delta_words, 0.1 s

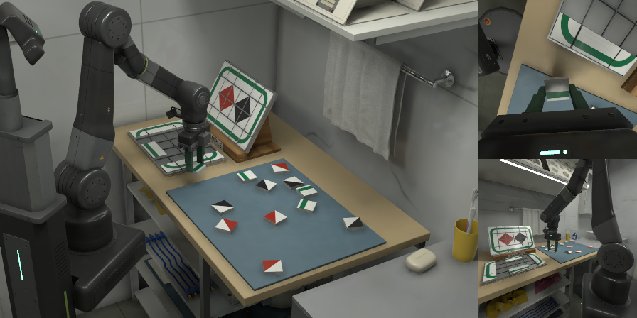R -114 1141 1954, 0 100 0, 51 0 86, 47. Base. Camera 1215, 1 50 87, 100 -2 0

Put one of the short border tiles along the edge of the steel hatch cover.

R left 6 up 1 away 53 ccw 9 tipleft 1 close 10 B500500500
